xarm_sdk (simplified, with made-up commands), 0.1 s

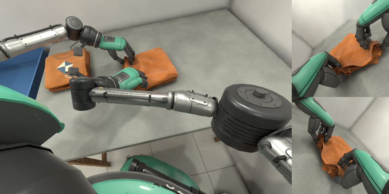R 393 218 824, 26 -5 -96, 92 -29 26, 30, tips 15 25 125, 21 70 126, 4 70 126, -13 66 122, -28 68 110. L 496 302 820, 8 -26 -96, -48 84 -26, 3, tips 16 -41 122, 20 -59 125, 4 -58 124, -13 -55 122, -28 -57 109. Base. Head 24 49. Camera 166 32 1217, 43 27 -86, 40 -91 -8
right.set_servo_cartesian([393.0, 217.7, 823.8, 164.9, -1.8, 73.1])
right.set_gripper_position(270)
right.move_thumb(14.9, 24.6, 124.5)
right.move_index(21.2, 69.9, 125.9)
right.move_middle(4.2, 70.2, 125.8)
right.move_ring(-12.6, 66.1, 121.9)
right.move_little(-27.9, 67.6, 110.4)
left.set_servo_cartesian([496.5, 302.2, 819.5, -164.8, -3.2, -151.3])
left.set_gripper_position(24)
left.move_thumb(15.9, -40.8, 122.3)
left.move_index(19.7, -58.6, 125.0)
left.move_middle(4.4, -58.3, 124.4)
left.move_ring(-12.8, -55.5, 121.7)
left.move_little(-27.8, -57.4, 109.4)
base.move(0.0, 0.0, 0.0)
head.move(24.2, 48.8)

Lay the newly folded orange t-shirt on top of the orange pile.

right.set_servo_cartesian([389.8, 220.6, 827.3, 164.9, -1.8, 74.6])
right.set_gripper_position(431)
right.move_thumb(15.0, 15.2, 124.1)
right.move_index(21.2, 78.6, 125.6)
right.move_middle(4.2, 79.2, 125.4)
right.move_ring(-12.6, 77.8, 121.8)
right.move_little(-27.9, 80.6, 109.4)
left.set_servo_cartesian([497.4, 299.2, 816.3, -164.9, -3.4, -151.4])
left.set_gripper_position(0)
left.move_thumb(21.2, -75.5, 100.6)
left.move_index(20.0, -35.5, 114.1)
left.move_middle(4.8, -47.5, 119.7)
left.move_ring(-12.8, -53.7, 121.7)
left.move_little(-27.8, -55.6, 109.4)
base.move(0.0, 0.2, 0.0)
head.move(24.1, 48.8)
